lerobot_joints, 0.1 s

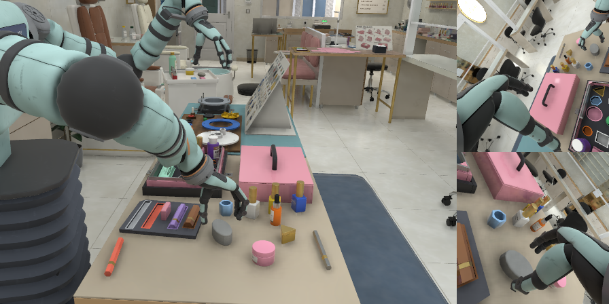R joints 73 59 -95 113 47 -63 105, 476 -167 51, 0 0 -100, 99 16 0, 60, tips 13 3 105, 18 75 105, 4 75 105. L joints 54 37 -3 102 111 -133 44, 516 204 309, 0 0 -100, -71 70 0, 81, tips 13 10 103, 18 -89 104, 3 -90 105. Torso joints 291. Base. Camera 331 -881 466, 20 91 -35, 98 -21 2
{"right_j1.pos": 73.2, "right_j2.pos": 58.9, "right_j3.pos": -94.7, "right_j4.pos": 113.4, "right_j5.pos": 46.5, "right_j6.pos": -62.9, "right_j7.pos": 105.2, "right_grip.pos": 74, "right_thumb_x.pos": 12.5, "right_thumb_y.pos": 3.0, "right_thumb_z.pos": 104.8, "right_index_x.pos": 17.8, "right_index_y.pos": 75.4, "right_index_z.pos": 105.5, "right_middle_x.pos": 3.6, "right_middle_y.pos": 75.1, "right_middle_z.pos": 105.2, "left_j1.pos": 54.4, "left_j2.pos": 37.2, "left_j3.pos": -2.8, "left_j4.pos": 101.8, "left_j5.pos": 111.5, "left_j6.pos": -132.8, "left_j7.pos": 44.1, "left_grip.pos": 100, "left_thumb_x.pos": 12.7, "left_thumb_y.pos": 10.3, "left_thumb_z.pos": 103.3, "left_index_x.pos": 17.8, "left_index_y.pos": -89.0, "left_index_z.pos": 104.3, "left_middle_x.pos": 3.5, "left_middle_y.pos": -89.5, "left_middle_z.pos": 105.3, "t1.pos": 291.2, "forward.pos": 0.0, "left.pos": 0.0, "turn_left.pos": 0.0}

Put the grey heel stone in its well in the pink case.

{"right_j1.pos": 73.4, "right_j2.pos": 58.0, "right_j3.pos": -96.3, "right_j4.pos": 112.4, "right_j5.pos": 45.0, "right_j6.pos": -61.9, "right_j7.pos": 106.3, "right_grip.pos": 50, "right_thumb_x.pos": 12.5, "right_thumb_y.pos": 13.1, "right_thumb_z.pos": 104.8, "right_index_x.pos": 17.8, "right_index_y.pos": 64.4, "right_index_z.pos": 105.5, "right_middle_x.pos": 3.6, "right_middle_y.pos": 63.1, "right_middle_z.pos": 105.2, "left_j1.pos": 54.5, "left_j2.pos": 37.2, "left_j3.pos": -2.8, "left_j4.pos": 101.7, "left_j5.pos": 111.6, "left_j6.pos": -132.8, "left_j7.pos": 44.2, "left_grip.pos": 100, "left_thumb_x.pos": 12.7, "left_thumb_y.pos": 10.3, "left_thumb_z.pos": 103.3, "left_index_x.pos": 17.8, "left_index_y.pos": -89.0, "left_index_z.pos": 104.3, "left_middle_x.pos": 3.5, "left_middle_y.pos": -89.5, "left_middle_z.pos": 105.3, "t1.pos": 290.7, "forward.pos": 0.1, "left.pos": 0.0, "turn_left.pos": 0.0}
